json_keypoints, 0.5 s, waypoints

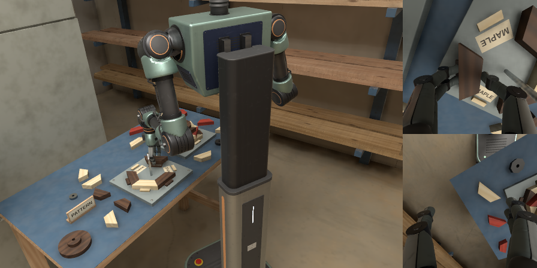R 377 -301 183, 0 0 -100, 0 100 0, 126, tips 0 -75 146, 12 74 147, -12 74 147. L 287 231 56, -1 -1 -100, -82 58 0, 36, tips 0 27 145, 12 -26 146, -12 -26 146. Base. Camera -916 583 883, 77 -39 -50, -48 -88 -6
{"right": {"points": [377.1, -300.9, 302.7, 376.8, -373.9, 182.7, 376.7, -227.8, 182.8], "thumb": [0.0, -74.9, 145.6], "index": [11.5, 73.7, 146.7], "middle": [-11.5, 73.7, 146.7]}, "left": {"points": [287.6, 232.7, 175.8, 264.2, 247.5, 55.8, 309.7, 215.4, 55.9], "thumb": [0.0, 26.8, 144.9], "index": [11.5, -26.1, 146.4], "middle": [-11.5, -26.0, 146.2]}, "base": [0.0, 0.0, 0.000]}

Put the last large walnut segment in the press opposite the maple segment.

{"right": {"points": [376.3, -301.1, 303.0, 376.1, -374.0, 182.9, 376.1, -227.9, 183.1], "index": [11.5, 73.6, 146.8], "middle": [-11.5, 73.6, 146.8]}, "left": {"points": [284.4, 235.0, 162.3, 267.1, 245.6, 42.3, 300.7, 221.9, 42.4], "thumb": [0.0, 19.2, 142.6], "index": [11.5, -19.5, 144.5], "middle": [-11.5, -20.3, 144.7]}, "base": [0.0, -0.2, 0.000]}
